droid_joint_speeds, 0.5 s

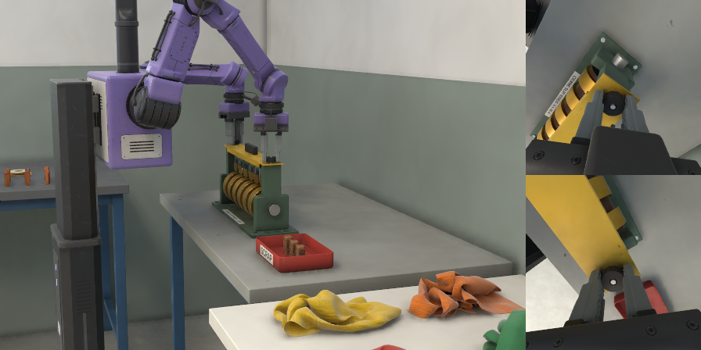R joints 166 5 14 124 2 -51 148, 406 -179 1041, 0 0 -100, 92 -40 0, 27. L joints 109 58 79 119 -44 -108 -151, 432 200 1041, 0 0 -100, 91 41 0, 27. Torso joints 779. Base. Camera -384 -2103 1356, 36 92 -17, 93 -37 0

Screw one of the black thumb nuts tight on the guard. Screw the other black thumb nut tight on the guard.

[0.00, 0.01, 0.00, 0.01, -0.02, 0.01, -0.03, 0.56, 0.01, -0.01, -0.01, 0.01, 0.00, 0.01, 0.06, 0.55, 0.000, 0.000, 0.000, 0.000]
